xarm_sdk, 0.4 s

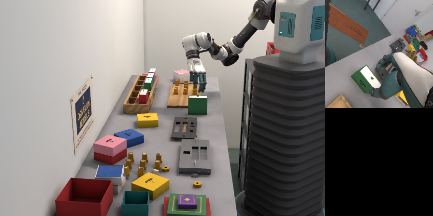R 383 -243 132, 6 0 -100, 33 94 2, 57, tips 15 11 125, 23 83 126, 6 83 125, -10 40 66, -21 39 60. Base. Camera 1672 1266 738, -55 -77 -34, -81 58 0
arm.set_servo_cartesian([382.6, -242.8, 132.4, 179.0, 3.5, 160.8])
arm.set_gripper_position(508)
arm.move_thumb(15.0, 10.7, 124.5)
arm.move_index(23.5, 83.0, 125.5)
arm.move_middle(6.1, 83.2, 125.4)
arm.move_ring(-10.0, 40.5, 66.0)
arm.move_little(-21.4, 38.6, 59.5)
base.move(0.0, 0.0, 0.0)

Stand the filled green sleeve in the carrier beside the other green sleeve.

arm.set_servo_cartesian([389.3, -237.9, 130.9, 180.0, -0.2, 142.3])
arm.set_gripper_position(511)
arm.move_thumb(15.2, 11.1, 124.5)
arm.move_index(23.5, 82.4, 125.5)
arm.move_middle(6.1, 82.6, 125.3)
arm.move_ring(-10.1, 40.7, 66.0)
arm.move_little(-21.1, 38.6, 59.3)
